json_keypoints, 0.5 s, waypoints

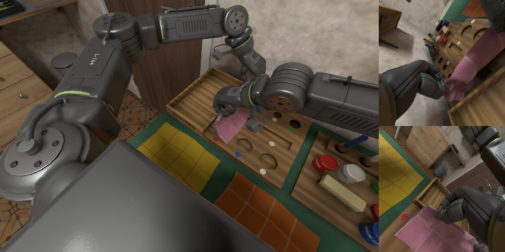R 399 118 914, 11 6 -99, 9 99 7, 0, tips 14 32 104, 16 42 100, 3 39 98, -10 50 103, -24 52 92. L 568 103 915, 20 -4 -98, 9 100 -2, 0, tips 15 -33 103, 20 -45 102, 4 -43 101, -11 -51 102, -23 -52 92. Base. Head 34 57. Camera 112 40 1280, 44 31 -84, 57 -82 0
{"right": {"points": [385.6, 110.8, 1033.1, 398.0, 107.7, 913.4, 399.8, 127.6, 914.7], "thumb": [13.9, 31.6, 104.4], "index": [16.4, 42.3, 100.5], "middle": [3.5, 38.7, 98.2], "ring": [-10.5, 50.3, 102.6], "little": [-23.6, 51.8, 91.8]}, "left": {"points": [543.6, 107.2, 1032.3, 568.7, 112.9, 914.7, 567.0, 93.0, 915.0], "thumb": [15.2, -32.7, 103.0], "index": [20.0, -44.7, 101.8], "middle": [4.1, -43.5, 100.6], "ring": [-10.8, -50.6, 102.1], "little": [-22.9, -52.1, 91.6]}, "base": [0.0, 0.0, 0.000], "head": [0.601, 0.999]}

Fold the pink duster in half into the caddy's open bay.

{"right": {"points": [389.1, 151.5, 1010.0, 401.6, 148.4, 890.3, 403.4, 168.3, 891.6], "thumb": [16.4, 40.8, 101.5], "index": [16.9, 34.0, 95.9], "middle": [3.7, 37.3, 97.3], "little": [-23.5, 51.8, 91.9]}, "left": {"points": [547.2, 148.5, 1009.0, 572.2, 154.4, 891.4, 570.5, 134.5, 891.7], "thumb": [17.8, -52.2, 93.5], "index": [17.0, -33.6, 95.7], "middle": [4.2, -37.5, 97.2], "little": [-23.5, -52.8, 91.4]}}
